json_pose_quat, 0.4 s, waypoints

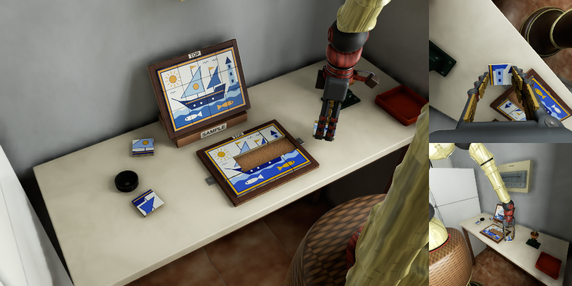R 477 -200 884, 0 -1 -100, -76 65 -1, 56. Camera -139 424 1663, 63 -30 -72, -43 -90 0
{"arm": {"position": [0.477, -0.200, 0.884], "rotation": [0.001, 0.421, -0.907, 0.006], "gripper": 0.056}}

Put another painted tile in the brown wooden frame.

{"arm": {"position": [0.491, -0.113, 0.879], "rotation": [-0.002, 0.130, -0.991, 0.002], "gripper": 0.051}}
